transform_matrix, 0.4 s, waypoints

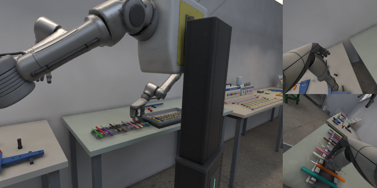R 349 -130 889, 2 7 -100, 25 97 8, 4, tips 16 36 134, 17 66 136, 7 47 80, -11 44 71. L 501 337 1174, 0 0 -100, -100 0 0, 104, tips 9 10 133, 25 -112 135, 6 -113 135, -11 -113 131. Base. Camera -341 658 1261, 63 -75 -18, -77 -64 2
right matrix: -0.969 0.248 0.021 0.349 0.249 0.966 0.074 -0.130 -0.002 0.076 -0.997 0.889; gripper: 0.004; thumb: 0.016 0.036 0.134; index: 0.017 0.066 0.136; middle: 0.007 0.047 0.080; ring: -0.011 0.044 0.071
left matrix: 0.000 -1.000 -0.002 0.501 -1.000 0.000 -0.001 0.337 0.001 0.002 -1.000 1.174; gripper: 0.104; thumb: 0.009 0.010 0.133; index: 0.025 -0.112 0.135; middle: 0.006 -0.113 0.135; ring: -0.011 -0.113 0.131
base: 0.000 0.000 0.000

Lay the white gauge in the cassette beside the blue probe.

right matrix: -0.969 0.248 0.021 0.348 0.249 0.966 0.074 -0.130 -0.002 0.077 -0.997 0.876; middle: 0.006 0.047 0.080; ring: -0.011 0.044 0.070
left matrix: 0.000 -1.000 -0.001 0.501 -1.000 0.000 -0.001 0.337 0.001 0.001 -1.000 1.174
